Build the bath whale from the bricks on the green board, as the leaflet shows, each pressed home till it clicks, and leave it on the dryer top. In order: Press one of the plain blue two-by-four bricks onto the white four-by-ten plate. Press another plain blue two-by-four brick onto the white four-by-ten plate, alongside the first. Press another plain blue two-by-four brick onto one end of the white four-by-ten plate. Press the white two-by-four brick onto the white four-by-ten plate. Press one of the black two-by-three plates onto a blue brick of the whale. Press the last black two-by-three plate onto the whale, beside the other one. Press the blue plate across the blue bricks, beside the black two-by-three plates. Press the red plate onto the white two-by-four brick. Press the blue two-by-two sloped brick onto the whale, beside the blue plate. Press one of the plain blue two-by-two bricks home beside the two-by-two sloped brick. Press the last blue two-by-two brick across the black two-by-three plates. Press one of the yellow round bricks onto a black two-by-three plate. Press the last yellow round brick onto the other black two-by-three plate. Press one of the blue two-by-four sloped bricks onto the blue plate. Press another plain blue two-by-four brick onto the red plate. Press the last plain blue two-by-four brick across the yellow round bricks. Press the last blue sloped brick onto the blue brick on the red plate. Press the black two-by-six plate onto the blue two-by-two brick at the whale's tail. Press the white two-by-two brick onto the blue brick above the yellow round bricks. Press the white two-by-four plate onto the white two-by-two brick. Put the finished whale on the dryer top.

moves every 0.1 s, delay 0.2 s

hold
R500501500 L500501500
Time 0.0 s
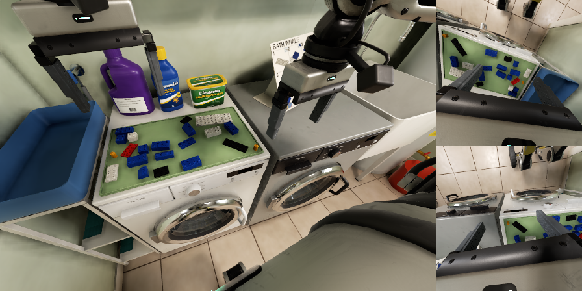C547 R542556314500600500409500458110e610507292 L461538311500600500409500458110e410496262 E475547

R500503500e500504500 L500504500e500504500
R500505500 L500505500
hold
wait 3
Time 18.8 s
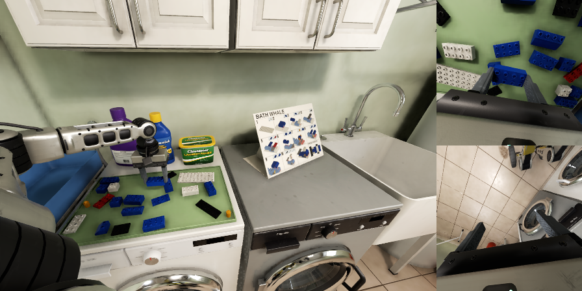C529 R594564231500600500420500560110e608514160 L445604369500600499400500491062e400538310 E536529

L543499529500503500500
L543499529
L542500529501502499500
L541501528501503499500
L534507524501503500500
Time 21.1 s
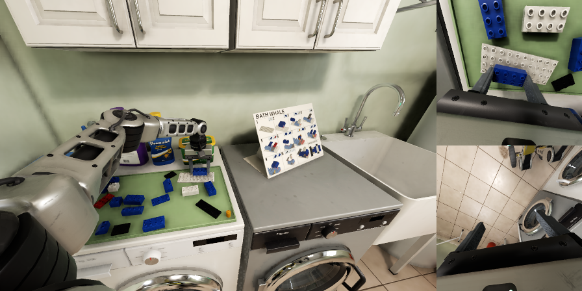C529 R594564231500600500420500560110e608514160 L481613394500600500400500499062e445537335 E536529

L500502500
L500504500
L501507500
L500511500
L500516500
L500521500
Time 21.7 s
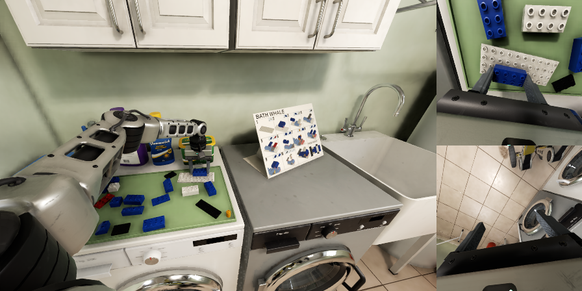C529 R594564231500600500420500560110e608514160 L481614394500600500400500499062e445538335 E536529

hold
L500517500
L500510500
L500503500
L500501500
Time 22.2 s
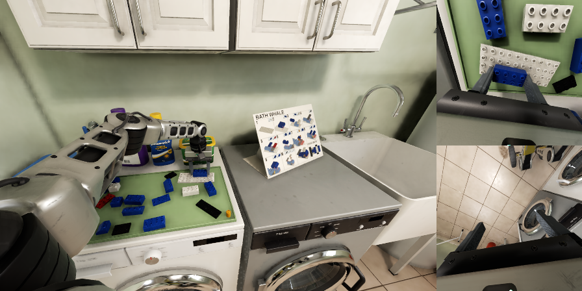C529 R594564231500600501420500560110e608514161 L481615395500600500400500499062e446539336 E536529

hold
L500501499
hold
hold
L500501500499500500510
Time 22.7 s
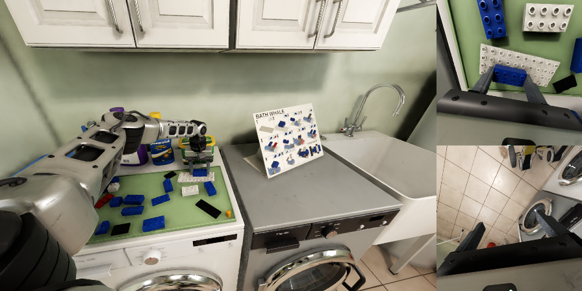C529 R594564231500600500420500560110e608514160 L481615394500600500400500499062e445538335 E536529

L500501500499500500506
hold
hold
hold
hold
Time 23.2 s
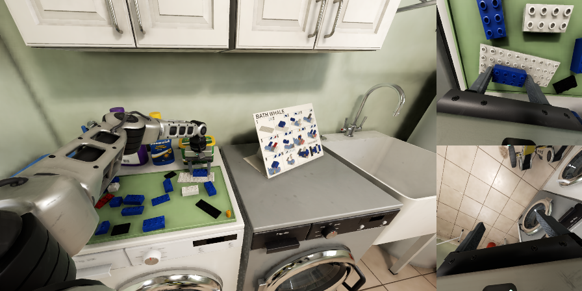C529 R594564231500600500420500560110e608514160 L481615394500600499400500499068e445539335 E536529

L500486500
L498472499
L486465498e481480495
L471468497500500500506
L457481495
L449494494
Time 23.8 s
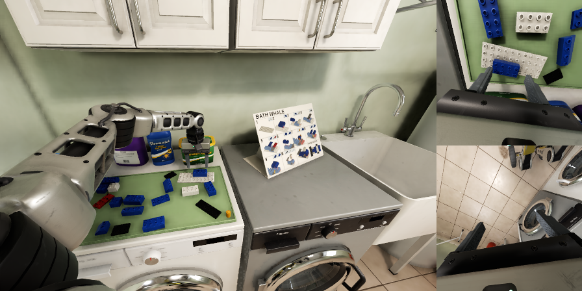C529 R594564231500600500420500560110e608514160 L479606393500600500400500499068e441534334 E536529

L446500493
L446500493500499500500
L446500493
L446500493
L446500494
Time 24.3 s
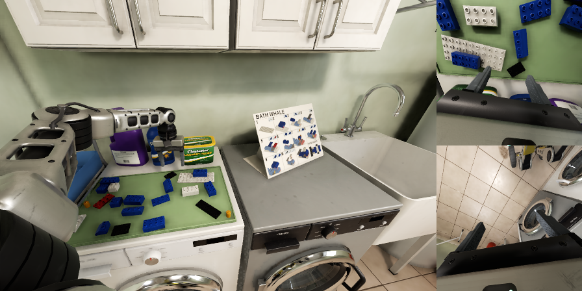C529 R594564231500600500420500560110e608514160 L450601390500600500400500498074e421533327 E536529

L445500493
L445500493
L446500493500499500500
L446501494
L445501493
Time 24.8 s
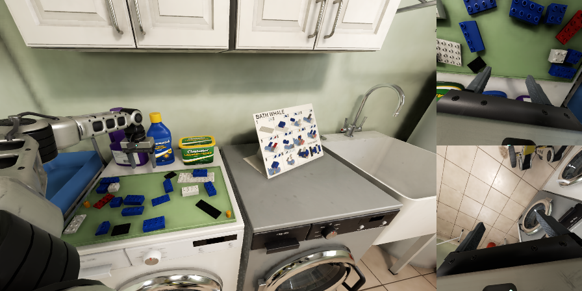C529 R594564231500600500420500560110e608514160 L424601387500600500400500498074e408535317 E536529

L446500493
L448501493500499501500
L455507495
L465514496
L480518498
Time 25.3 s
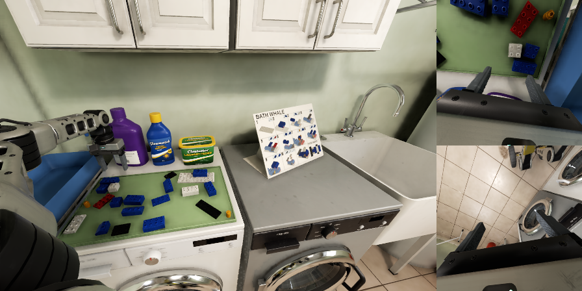C529 R594564231500600500420500560110e608514160 L393602383501600500400501497074e403537313 E536529

L491519499
L497513500
L500506501
hold
hold
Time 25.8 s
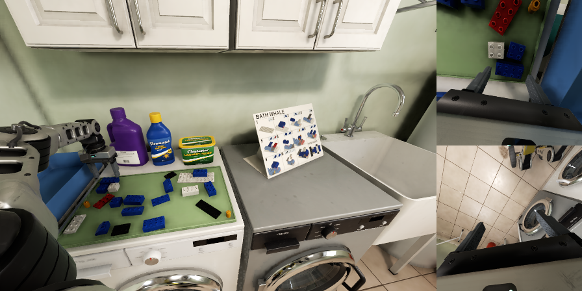C529 R594564231500600500420500560110e608514160 L385609382500600500400500497074e405539315 E536529

hold
L500506499500499500500
L500513499500498500500
L500516500500498500500
L500515500
L500510500
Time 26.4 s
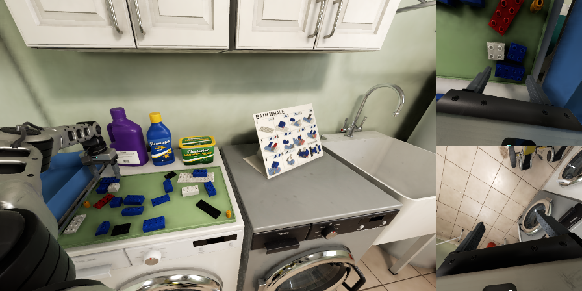C529 R594564231500600500420500560110e608514160 L385611382500600500400500496074e406539316 E536529

L500505500
hold
hold
hold
L500500500500500500460
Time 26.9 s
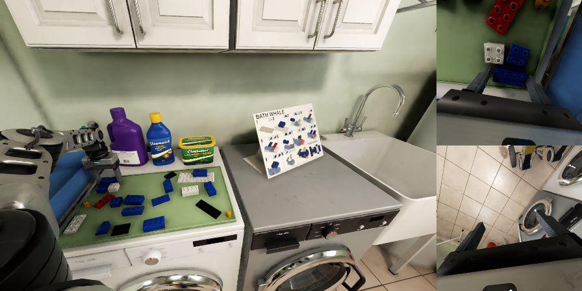C529 R594564231500600500420500560110e608514160 L385617382500600500400500494074e408541317 E536529

L500500500500500500460
L500500500500500500460
L500500500500500500490
L500500500500500500490
L500500500500500500490
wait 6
L500486500
L502472500
L511462500
